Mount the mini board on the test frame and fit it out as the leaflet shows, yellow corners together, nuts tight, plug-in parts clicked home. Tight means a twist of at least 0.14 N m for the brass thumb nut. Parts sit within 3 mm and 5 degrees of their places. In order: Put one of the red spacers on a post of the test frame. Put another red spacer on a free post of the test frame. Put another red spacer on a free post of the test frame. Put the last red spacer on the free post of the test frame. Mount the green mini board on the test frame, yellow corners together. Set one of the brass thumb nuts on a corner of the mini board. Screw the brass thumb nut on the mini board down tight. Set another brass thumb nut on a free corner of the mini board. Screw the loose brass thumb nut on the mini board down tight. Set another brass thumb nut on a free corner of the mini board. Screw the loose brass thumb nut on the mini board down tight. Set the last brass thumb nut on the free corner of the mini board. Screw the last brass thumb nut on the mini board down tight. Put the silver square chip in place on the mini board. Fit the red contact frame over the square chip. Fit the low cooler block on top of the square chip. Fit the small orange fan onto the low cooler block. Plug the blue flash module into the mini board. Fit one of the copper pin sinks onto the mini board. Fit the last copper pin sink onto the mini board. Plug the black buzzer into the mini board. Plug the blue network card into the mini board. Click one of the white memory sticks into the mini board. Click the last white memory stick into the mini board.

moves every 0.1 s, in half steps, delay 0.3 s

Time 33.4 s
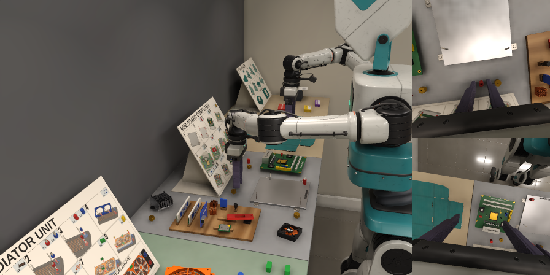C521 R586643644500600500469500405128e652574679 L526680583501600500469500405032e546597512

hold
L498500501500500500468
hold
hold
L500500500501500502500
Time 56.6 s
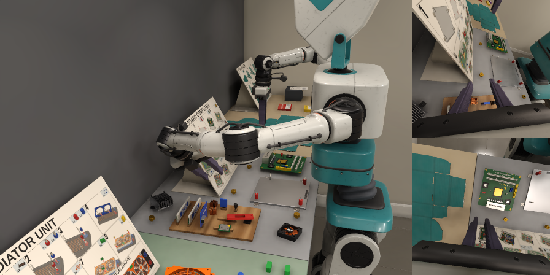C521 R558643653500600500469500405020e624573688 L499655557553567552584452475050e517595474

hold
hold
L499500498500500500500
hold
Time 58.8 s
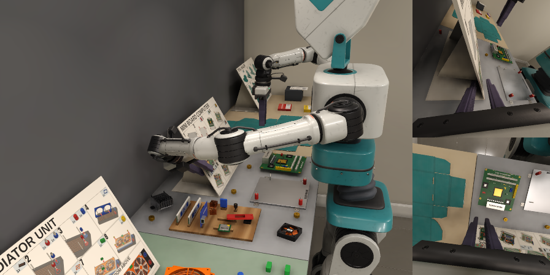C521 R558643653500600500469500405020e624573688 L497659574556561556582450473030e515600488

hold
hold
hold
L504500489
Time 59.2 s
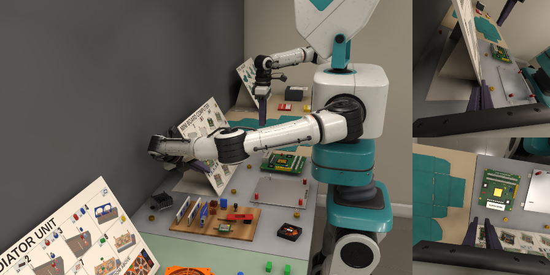C521 R558643653500600500469500405020e624573688 L497659574556561556582450473003e515600488

L509498479
L512498474
L512498474
L509498477
L507498481
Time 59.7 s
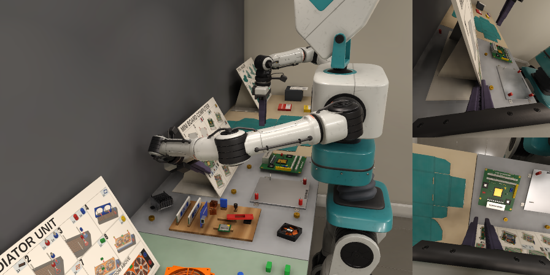C521 R558643653500600500469500405020e624573688 L498659571555561556582450473003e515600483

L506498489
hold
hold
hold
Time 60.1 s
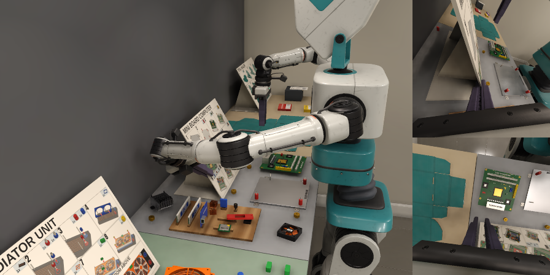C521 R558643653500600500469500405020e624573688 L500659566555562556582450473003e516599479

L500500500500502500537
hold
hold
hold
hold
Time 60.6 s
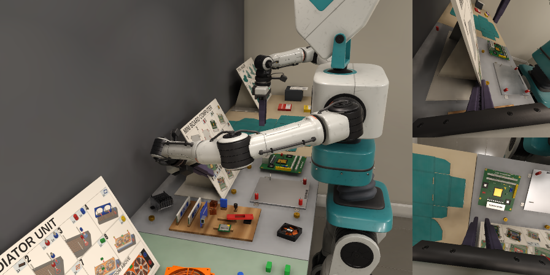C521 R558643653500600500469500405020e624573688 L500659566556562556582450473003e516599479

L500500500500500500500
hold
hold
L496500490
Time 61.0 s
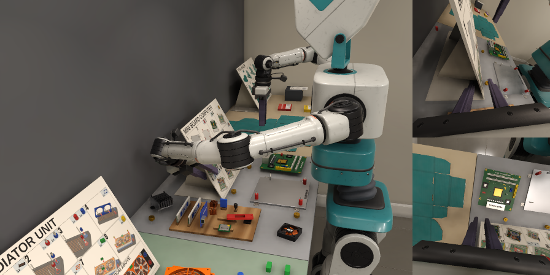C521 R558643653500600500469500405020e624573688 L500659566556561556582450473040e516599479

L492500475
L487500464
L486500459
L487500461
L491500468
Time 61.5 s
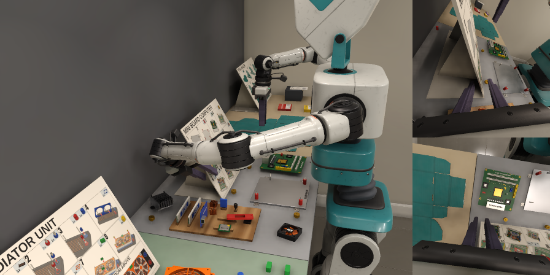C521 R558643653500600500469500405020e624573688 L499658563556561556582450473040e517599477

L493500480
L496500490
hold
hold
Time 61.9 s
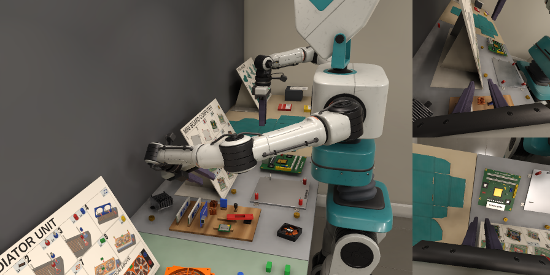C521 R558643653500600500469500405020e624573688 L496658555556561556582450473040e518600474

hold
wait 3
R498500501498520504500 L499492498494502505500
R494502502495540507503 L497482497489502512500
R491504505494550508500 L498470494482504519500e499450490
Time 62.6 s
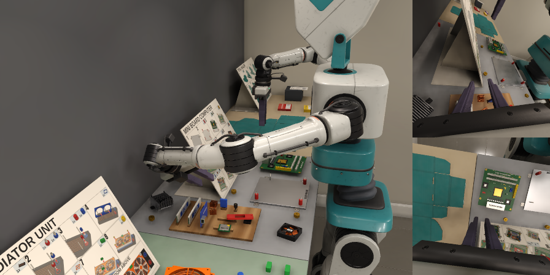C521 R558643653500600500469500405020e624573688 L496659554556561556582450473040e518600474

R488504508492556509500 L501466486478508524500
R480508517492558509500 L507466468486520530500
R473514526491558511500 L514472449499534535500
R467514532489556509500 L517480437506546537500
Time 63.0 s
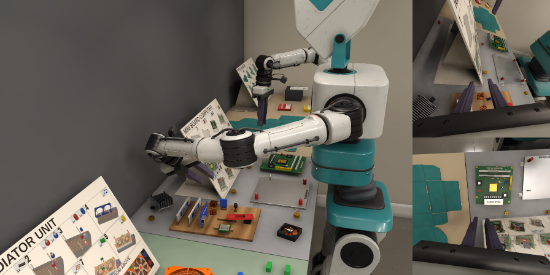C521 R556644654495600497441495419023e628576689 L496654553550573547587457475040e518590472

R468516533488556508500 L522486431507554539500
R467516532487558509500 L524488429506558537500
R465516530484556509500 L525490428504558536500
R460518530482554507500 L524490427502558533500e538488446
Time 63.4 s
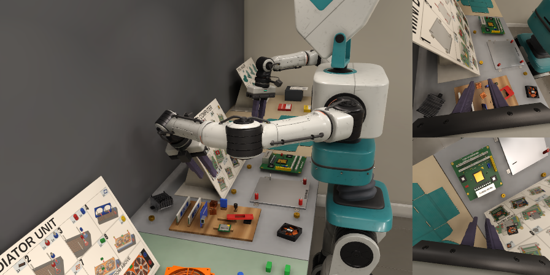C521 R550646660486599494413485453023e631579689 L499648541539586534585481451040e523585460

R455520528481554509500 L524488427501560531500e539490450
R451522526479552510500e490500501 L522488431499562530500e540492458
R450522525478552508500 L521490432497562527500
R447520525477552507500 L519490436494562526500
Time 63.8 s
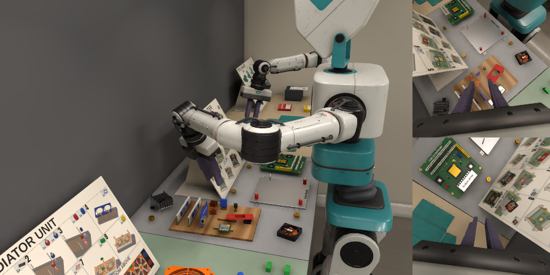C521 R542650667477597489403476496023e631581689 L505646525526594522557504418040e532582447

R447524522476550505500 L517490443493562525500
R443524517475544508500 L510494462491558521500
R438524514475538511500 L501498483492552518500
R436524508474534509500 L498500491491544513500
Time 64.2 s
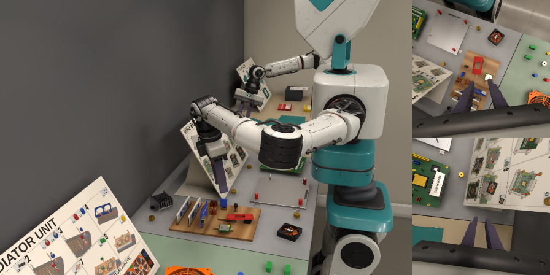C521 R530656672466593484411475539023e626581689 L509643511512599511511509401040e541582439

R436524505474532509500 L498500494492534509500
R436524505474530509500 L499500498494518505500
R435524504474530509500
R434522497475526511500 L500500500500500500500
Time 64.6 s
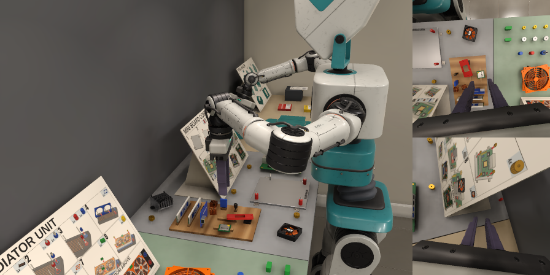C521 R517661674455586477428481567023e618583689 L509643506501600501473502404040e541582438

R434520491475522514500e464526492
R436520490475520514500
R434518488476518512500
R437518483480514517500
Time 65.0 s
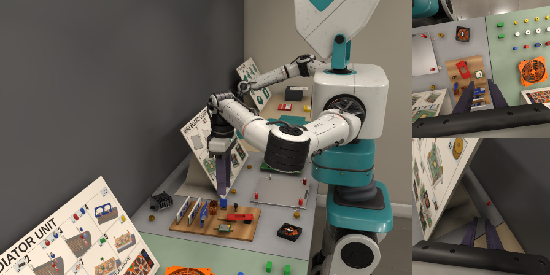C521 R502666674444577471445492583023e609589687 L509643506500600500468500405040e541582438

R442514476486512520500
R456508477493508519500
R473504481497504515500
R488502489499502508500
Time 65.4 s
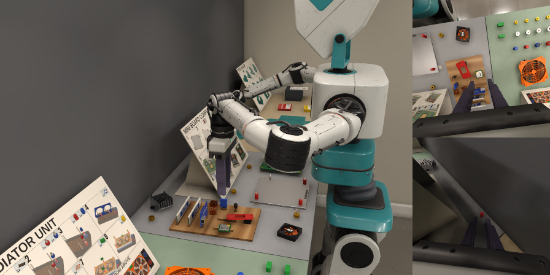C521 R488671671432565466457502590023e602599684 L509643506500600500469500405040e541582438

R496500495
hold
hold
R500500500
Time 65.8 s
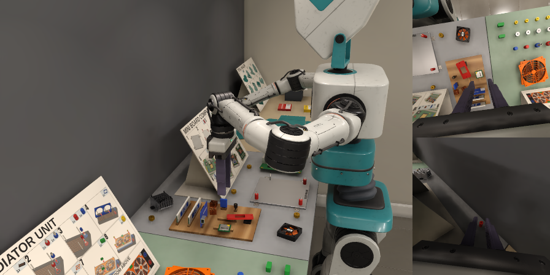C521 R482671668425558467460500591023e601602684 L509643506500600500469500405040e541582438

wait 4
R492508497
R486518493498500501500
R488524495
R492526497
R496524498
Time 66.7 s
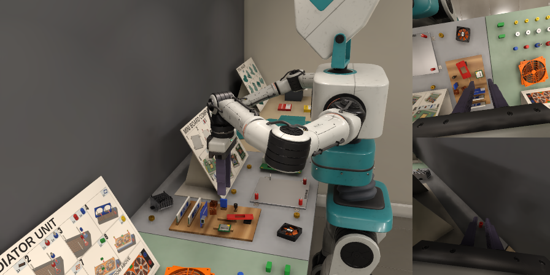C521 R481672667425558467459500591023e600604683 L510643506500600500469500405040e541582438

R497520500
R500512500
hold
hold
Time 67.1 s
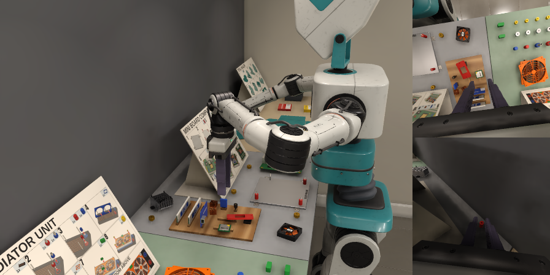C521 R480678666425557466459501591023e598608681 L509643506500600500469500405040e541582438

hold
R501500502501500502477
R501500502503500500500
hold
hold
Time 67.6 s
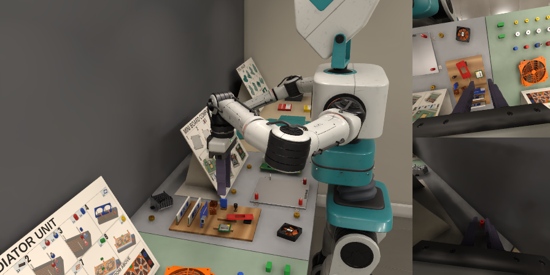C521 R480679666425557467459500591023e598608681 L509643506500600500469500405040e541582438

hold
hold
hold
R513486509502500490500
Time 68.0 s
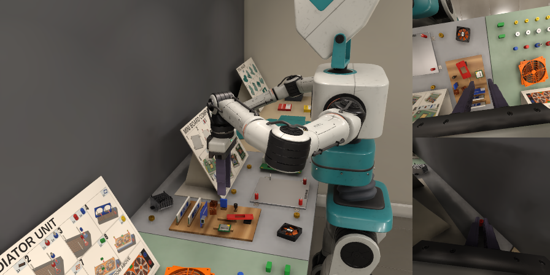C521 R480679666425557467459499591012e598608681 L509643506500600500469500405040e541582438

R530472519506498482500
R542464524506496476500
R548468525506496474500
R554472522509494477500
R560478517510492481500e525450513
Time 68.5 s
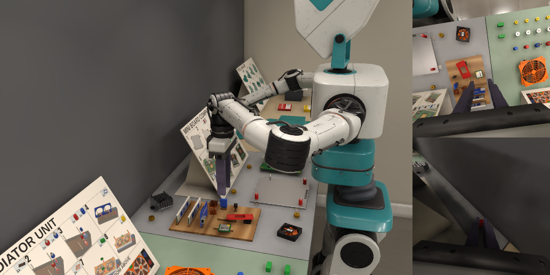C521 R485674670432566468458501591012e599598684 L509643506500600500469500405040e541582438

R564482513508490482500e529458509
R566484512507488483500 L500500500
R566486512508488485500
R566484512508488485500
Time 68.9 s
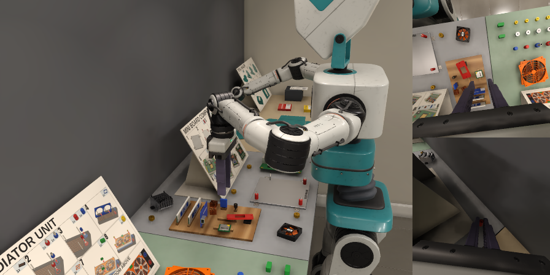C521 R500668675447579470453502588012e605587686 L509643506500600500469500405040e541582438

R566484506507488483500
R565484499507486483500
R566484491505484485500
R567486482503482485500
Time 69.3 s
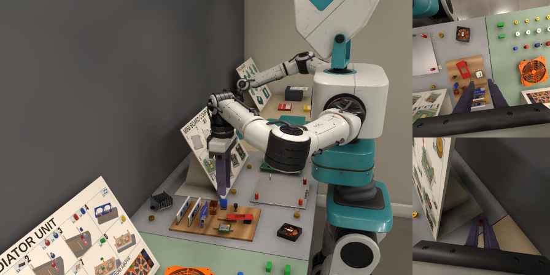C521 R513665677457586471446502584012e613583688 L509643506500600500469500405040e541582438

R565488478503480485500
R564486476503480485500
R561486473503480485500
R558488469501480486500
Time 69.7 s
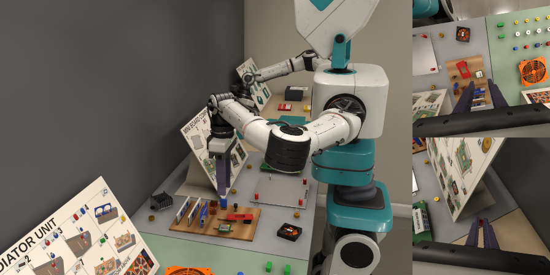C521 R528661673471591469436505577012e620581689 L509643506500600500469500405040e541582438

R547492457498480489500
R535494443496478493500
R527498437493476495500
R523498435490476495500
